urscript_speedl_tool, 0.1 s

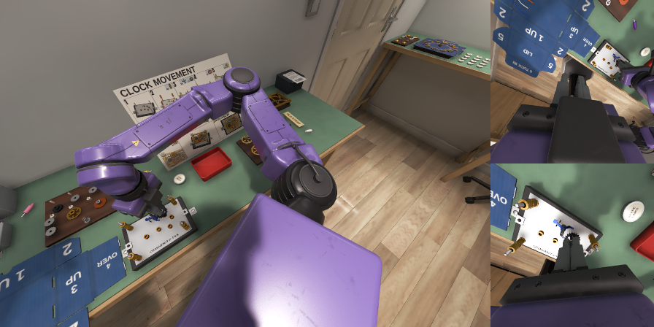R -249 451 169, 0 100 0, 22 0 98, 5. L -385 213 -23, 0 100 0, 52 1 86, 18. Base. Head -59 54. Camera 529, 0 81 59, 100 0 0

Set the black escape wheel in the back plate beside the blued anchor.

speedl(in_tool([-0.001, -0.005, 0.018, 0.00, 0.00, 0.00]), a=5) # right
rq_move(255) # right
speedl(in_tool([0.000, 0.000, 0.000, 0.00, 0.00, 0.00]), a=5) # left
rq_move(206) # left
set_base([0.000, 0.000, 0.00])
set_head([0.00, 0.00])
